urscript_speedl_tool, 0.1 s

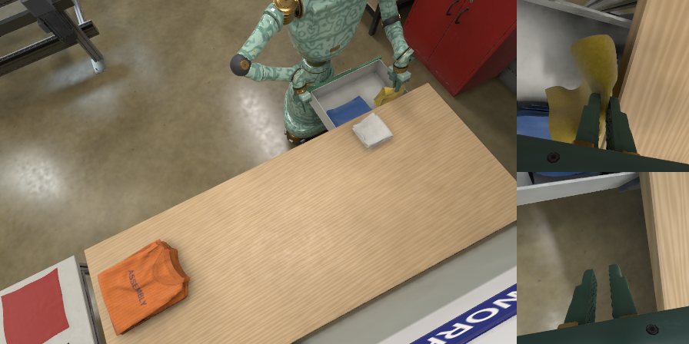R 129 1332 848, 26 89 -37, 39 -45 -80, 16. L 607 1356 967, 13 96 -25, 41 -28 -87, 9. Base. Camera 2189, -9 93 36, 100 9 0

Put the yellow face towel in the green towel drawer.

speedl(in_tool([0.000, 0.000, 0.000, 0.00, 0.00, 0.00]), a=5) # right
rq_move(218) # right
speedl(in_tool([-0.002, -0.033, 0.025, 0.00, 0.00, 0.00]), a=5) # left
rq_move(244) # left
set_base([0.000, 0.000, 0.00])
